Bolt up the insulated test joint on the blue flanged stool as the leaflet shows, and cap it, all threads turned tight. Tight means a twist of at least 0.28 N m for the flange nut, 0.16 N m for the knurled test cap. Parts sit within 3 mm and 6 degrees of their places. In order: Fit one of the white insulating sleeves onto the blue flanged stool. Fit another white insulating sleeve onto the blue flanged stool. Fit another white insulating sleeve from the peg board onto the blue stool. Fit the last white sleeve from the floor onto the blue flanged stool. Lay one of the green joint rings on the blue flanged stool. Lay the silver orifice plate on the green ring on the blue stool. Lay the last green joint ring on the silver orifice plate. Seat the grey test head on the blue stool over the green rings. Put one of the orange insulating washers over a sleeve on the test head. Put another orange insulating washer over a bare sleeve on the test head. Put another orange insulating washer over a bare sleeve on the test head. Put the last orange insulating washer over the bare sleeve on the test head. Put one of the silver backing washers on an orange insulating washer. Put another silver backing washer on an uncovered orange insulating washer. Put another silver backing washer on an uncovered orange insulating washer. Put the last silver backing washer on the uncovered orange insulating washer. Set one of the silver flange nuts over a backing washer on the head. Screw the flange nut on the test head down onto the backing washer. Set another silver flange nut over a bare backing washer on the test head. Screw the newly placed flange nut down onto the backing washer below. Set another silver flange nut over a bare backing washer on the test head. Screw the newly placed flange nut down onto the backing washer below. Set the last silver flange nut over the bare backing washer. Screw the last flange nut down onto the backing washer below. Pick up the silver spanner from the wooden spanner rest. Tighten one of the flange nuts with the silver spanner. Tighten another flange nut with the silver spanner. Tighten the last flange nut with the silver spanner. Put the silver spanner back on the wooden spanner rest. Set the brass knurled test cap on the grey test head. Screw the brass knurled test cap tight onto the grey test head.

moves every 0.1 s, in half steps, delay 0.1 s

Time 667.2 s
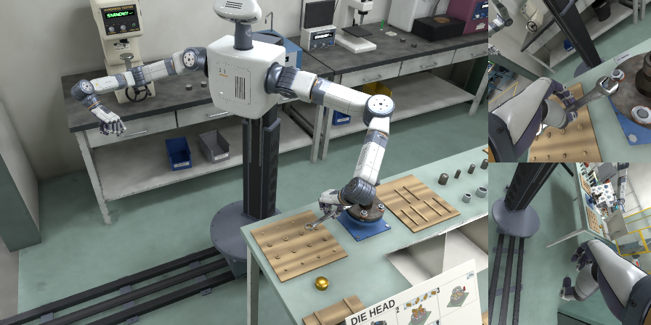C537 R357728595495597475598500480022t516521607i517572608m507544574r490540566l478539560e374697675 L576750496500600501561501420014t515467624i523438625m506438625r490457556l478458551e614672543

L507498490498488499500
L502498496498494499500
hold
hold
hold
hold
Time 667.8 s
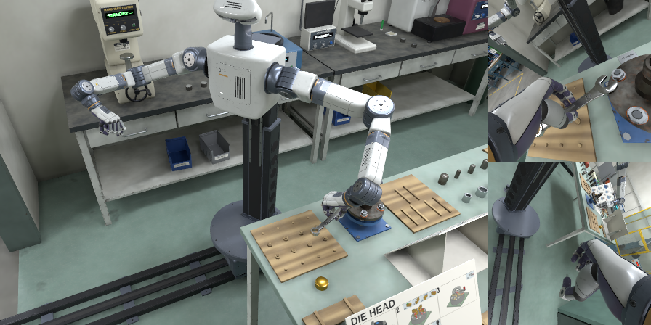C537 R357728595495597475598500481022t516521607i517572608m507544574r490540566l478539560e374697675 L577750495500600500565500424014t516467624i523437625m506438625r490457556l478458551e615673544

hold
L502500505500504500500
L505500509500508500500
L506498512
L506498512
L506498512501500498500
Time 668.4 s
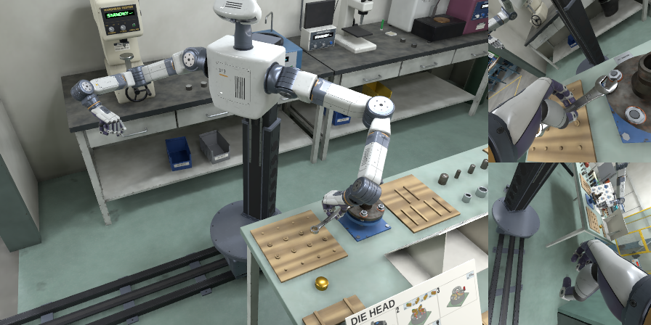C537 R356728595495597475598500480022t516521607i517572608m507544574r490540566l478539560e374697675 L577750497500600500562500422014t515467624i523437625m506438625r490457556l478458551e616675546

L506500510
hold
L505500507
hold
hold
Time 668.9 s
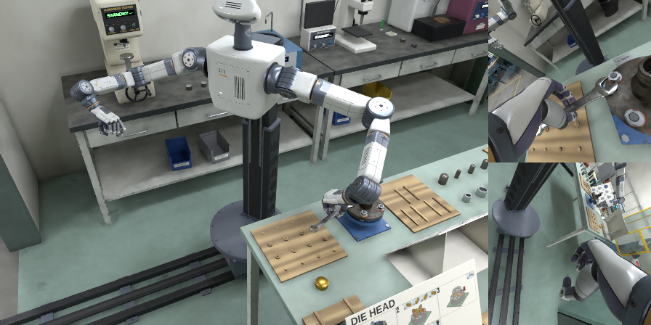C537 R356728595495597476598500480022t516521607i517572608m507544574r490540566l478539560e374697675 L577750497500600500562500422014t514467624i523438625m505438625r490457556l478458551e616676547

hold
L498502495
L492502485
L494500486
L495498491
hold
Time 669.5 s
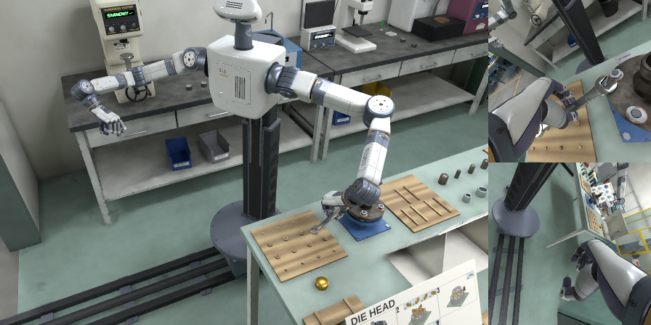C537 R357728595495597475598500481022t516521607i517572608m507544574r490540566l478539560e374697675 L577750495500600500562500422014t515467624i523437625m506438625r490457556l478458551e614672543

hold
hold
hold
hold
L503498508
L506498514499500502500
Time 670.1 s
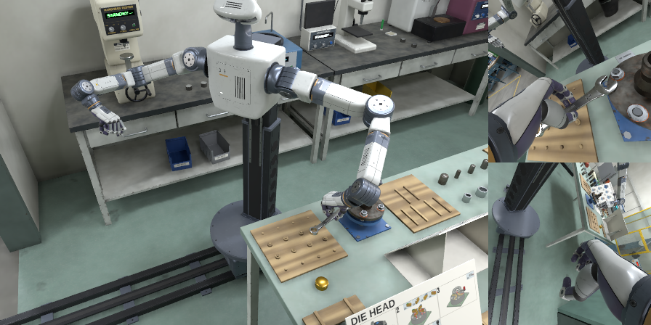C537 R357728595495597475598500481022t516521607i517572608m507544574r490540566l478539560e374697675 L576750495500600500562500422014t515467624i523437625m506438625r490457556l478458551e615673543

L510498516
L511498514
hold
hold
hold
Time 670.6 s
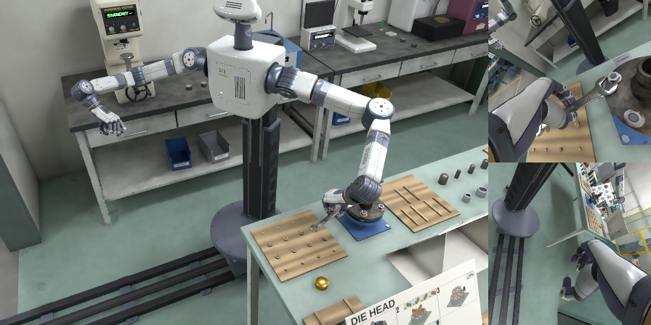C537 R356728595495597475598500480022t516521607i517572608m507544574r490540566l478539560e374697675 L577750497499600499562500422014t514467624i523437625m505438625r490457556l478458551e616677548

hold
L499502493
L493502483
L493500483
hold
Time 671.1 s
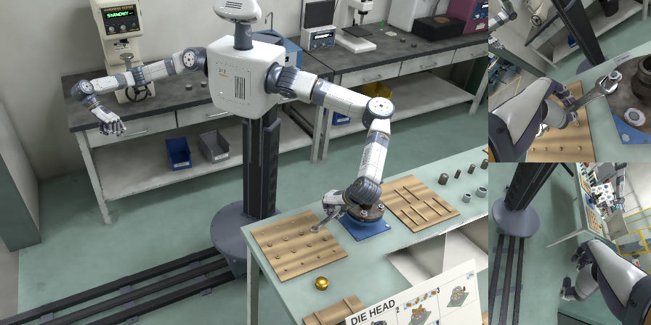C537 R357728595495597475598500481022t516521607i517572608m507544574r490540566l478539560e374697675 L577750496500600500562500422014t515467624i523437625m506438625r490457556l478458551e615673543

L498498499
hold
hold
hold
hold
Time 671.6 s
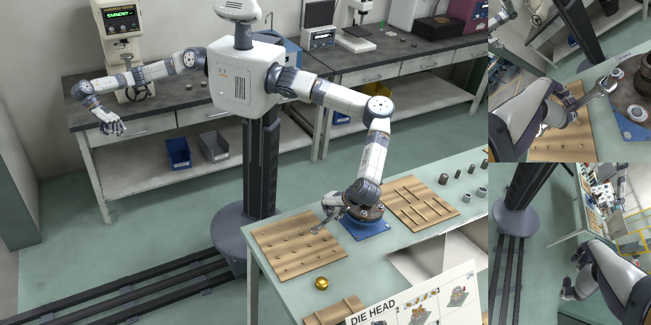C537 R357728595495597475598500481022t516521607i517572608m507544574r490540566l478539560e374697675 L576750495500600500562500422014t515467624i523437625m506438625r490457556l478458551e615673543

L504498506
L507498512500498500500
L510498516
L509498513
L506498510501500498500
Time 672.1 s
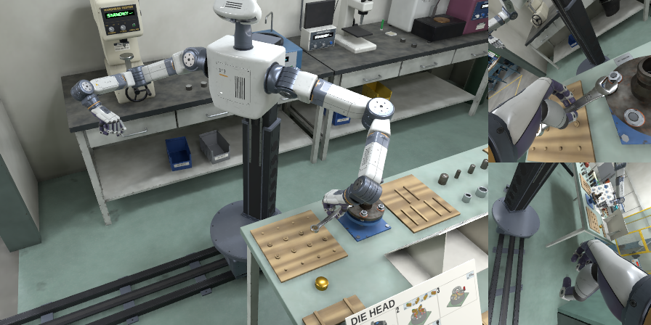C537 R357728595495597475598500480022t516521607i517572608m507544574r490540566l478539560e374697675 L578749497499600499563500422014t514467624i523437625m506438625r490457556l478458551e616677547

hold
hold
hold
L499502493
L490500480
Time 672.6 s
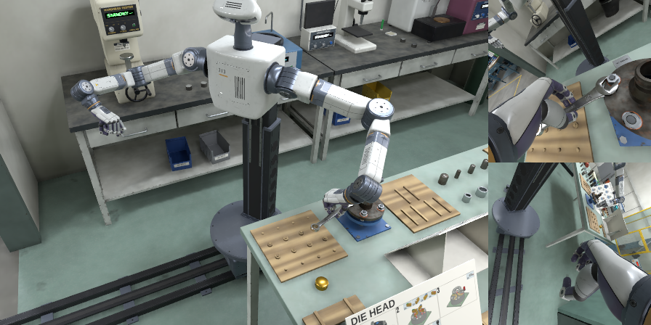C537 R357728595495597475598500481022t516521607i517572608m507544574r490540566l478539560e374697675 L578750498500600500563500422014t515467624i523438625m506438625r490457556l478458551e616677547

L489498477
hold
hold
hold
hold
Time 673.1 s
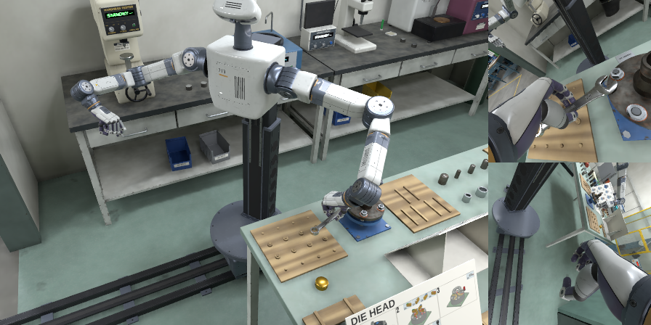C537 R357728595495597475598500481022t516521607i517572608m507544574r490540566l478539560e374697675 L577750495500600500563500422014t515467624i523437625m506438625r490457556l478458551e615673543

hold
hold
L500498509t501478493i499510497m500510496
L505498518
L508500520
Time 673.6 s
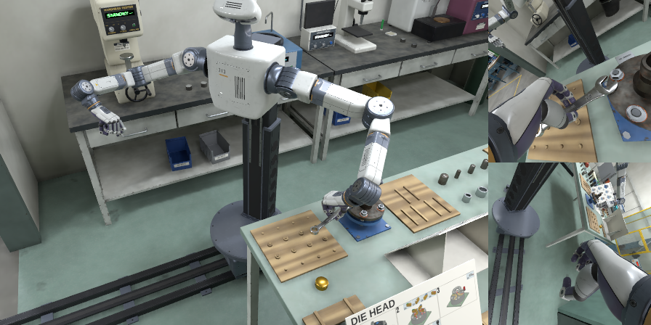C537 R356728595495597475598500481022t516521607i517572608m507544574r490540566l478539560e374697675 L577750496500600500563500422014t515467625i524437625m506438625r490457556l478458551e616676546

L509500513
L507500508
hold
hold
Lt504478492
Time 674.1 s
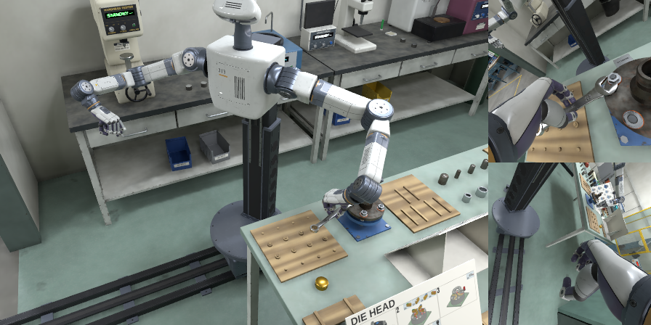C537 R356728595495597476598500480022t516521607i517572608m507544574r490540566l478539560e374697675 L578750498500600500563500423014t514467625i524438625m506438625r490457556l478458551e617679548

hold
L501500498
L494500486
L493498481
hold
